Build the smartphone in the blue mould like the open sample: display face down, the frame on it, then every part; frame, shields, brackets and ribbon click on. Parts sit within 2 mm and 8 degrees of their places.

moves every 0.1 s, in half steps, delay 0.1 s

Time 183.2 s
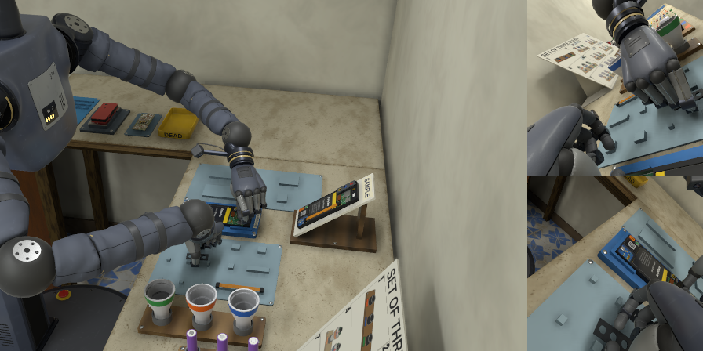C533 R471712485500600500503500600007t518531607i518561608m507545563r490542556l478542551e413653411 L496704506509592461480540589012t517472606i517434608m506457574r490460566l479461560e448667614

L500500497
hold
L500502500
L500504500
hold
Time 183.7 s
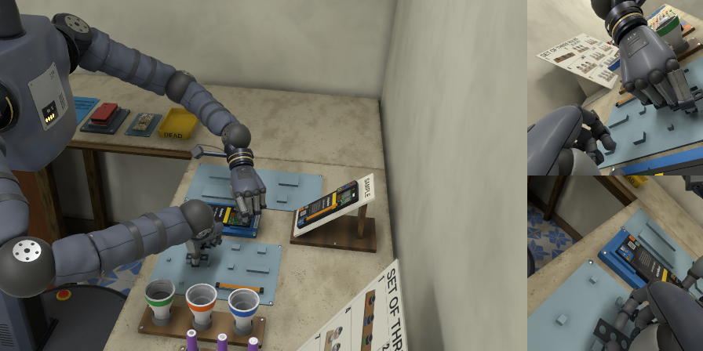C533 R471712485500600500503500600007t518531607i518561608m507545563r490542556l478542551e413653411 L496704505509591461480540589012t517472606i517434608m506457574r490460566l479461560e448667614

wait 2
L500498500
L500490500
L500476500
L499462502503498500500
L496440505507494501500
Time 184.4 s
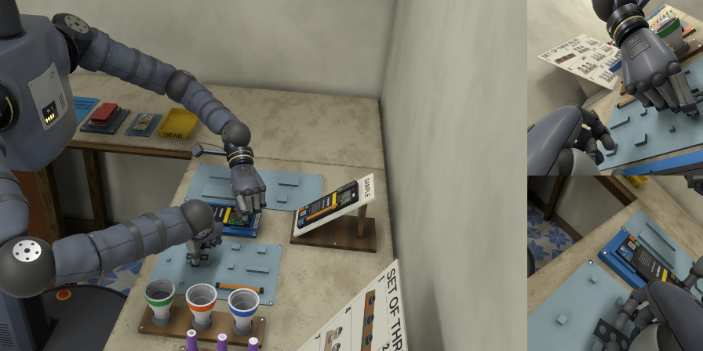C533 R471712485500600500503500600007t518531607i518561608m507545563r490542556l478542551e413653411 L496701506509592461479540589012t517472606i517434608m506457574r490460566l479461560e449665615

L493420512509490502500
L485414529512488504500
L475418549516486505500e507442543
L464440568518484506500e493448558
L456468582517484508500e477462566
